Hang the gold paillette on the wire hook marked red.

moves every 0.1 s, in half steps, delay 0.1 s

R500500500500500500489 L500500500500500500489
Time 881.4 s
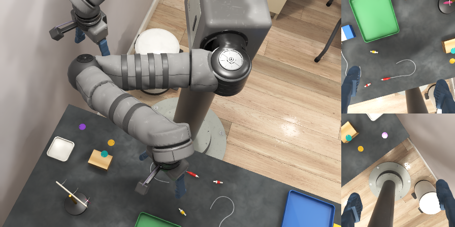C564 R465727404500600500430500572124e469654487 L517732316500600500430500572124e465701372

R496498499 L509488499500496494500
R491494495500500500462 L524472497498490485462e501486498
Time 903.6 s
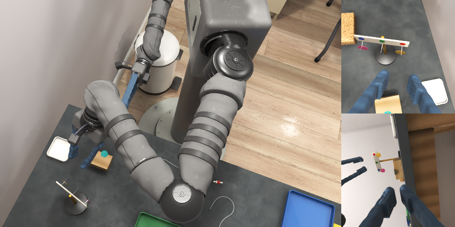C564 R485797395467500406500600500008e525778536 L456761332470586459421502562032e525694292

hold
hold
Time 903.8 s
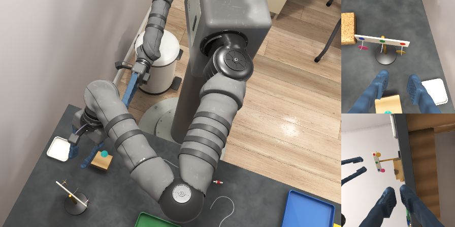C564 R485798395467500406500600500008e525778536 L456761332470586459421502561032e525694292

hold
hold
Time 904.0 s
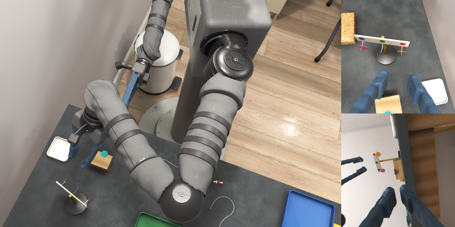C564 R485798395467500406500600500008e525778536 L456761332470586459421502561032e525694292

hold
hold
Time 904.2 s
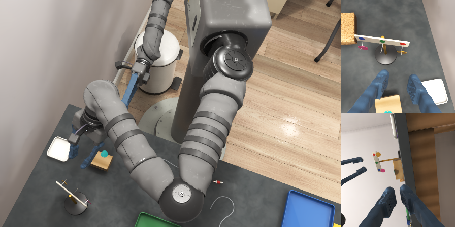C564 R485798395467500406500600500008e525778536 L456761332470586459421502561032e525694292

hold
hold
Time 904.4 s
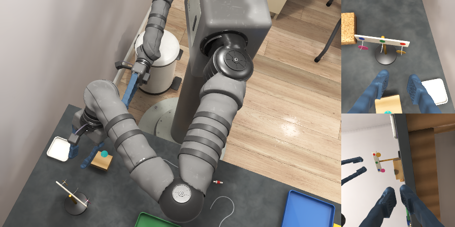C564 R485798395467500406500600500008e525778536 L456761332470586459421502561032e525694292

hold
hold
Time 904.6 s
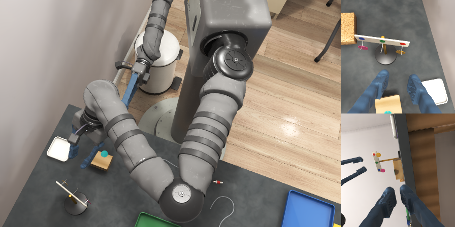C564 R485798395467500406500600500008e525778536 L456761332470586459421502561032e525694292

hold
hold
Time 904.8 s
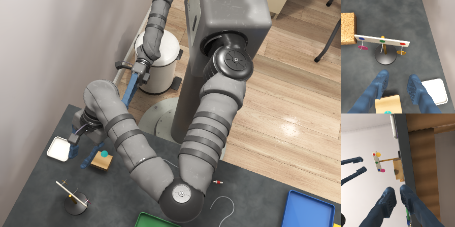C564 R485798395467500406500600500008e525778536 L456761332470586459421502561032e525694292

hold
hold
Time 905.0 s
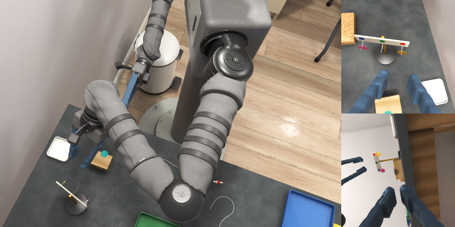C564 R485798395467500406500600500008e525778536 L456761332470586459421502561032e525694292

hold
hold
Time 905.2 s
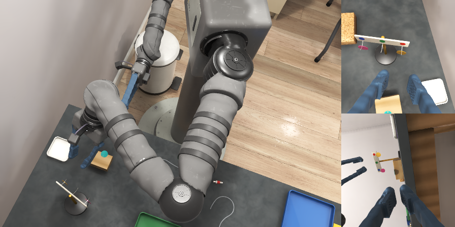C564 R485798395467500406500600500008e525778536 L456761332470586459421502561032e525694292

hold
hold
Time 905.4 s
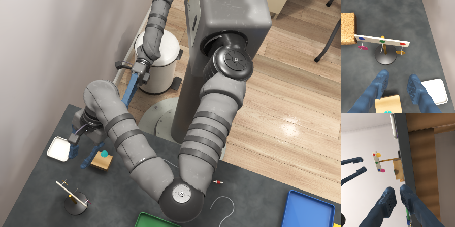C564 R485798395467500406500600500008e525778536 L456761332470586459421502561032e525694292

hold
hold
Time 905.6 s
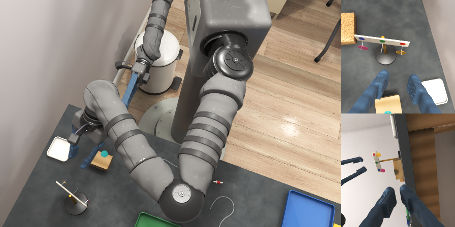C564 R485798395467500406500600500008e525778536 L456761332470586459421502561032e525694292

hold
hold
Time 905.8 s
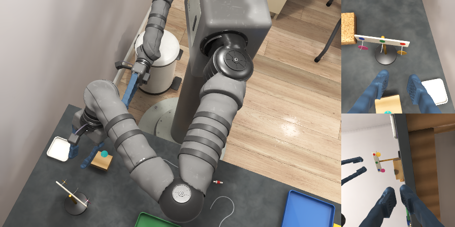C564 R485798395467500406500600500008e525778536 L456761332470586459421502561032e525694292

hold
hold
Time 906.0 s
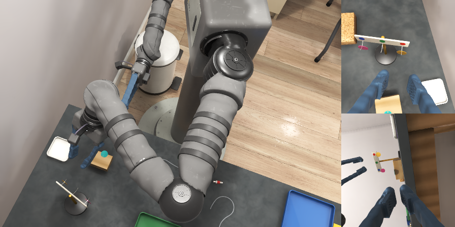C564 R485798395467500406500600500008e525778536 L456761332470586459421502561032e525694292

hold
hold
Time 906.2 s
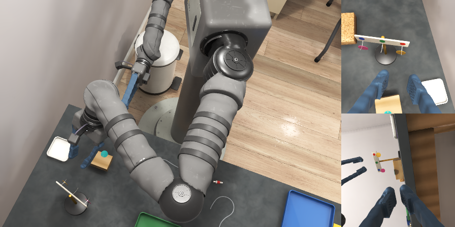C564 R485798395467500406500600500008e525778536 L456761332470586459421502561032e525694292

hold
hold
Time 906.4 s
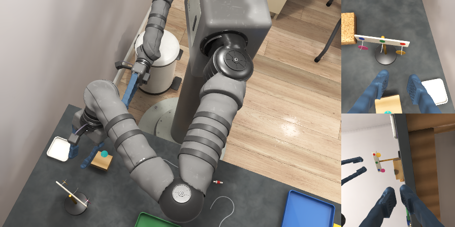C564 R485798395467500406500600500008e525778536 L456761332470586459421502561032e525694292

hold
hold
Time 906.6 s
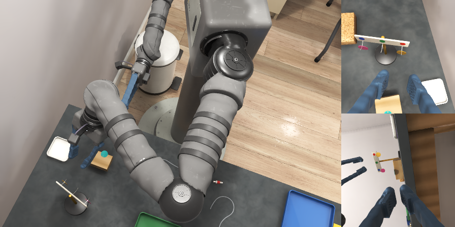C564 R485798395467500406500600500008e525778536 L456761332470586459421502561032e525694292

hold
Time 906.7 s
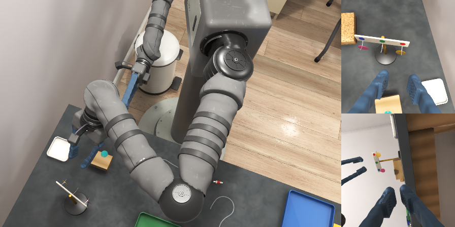C564 R485798395467500406500600500008e525778536 L456761332470586459421502561032e525694292

hold
hold
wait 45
done
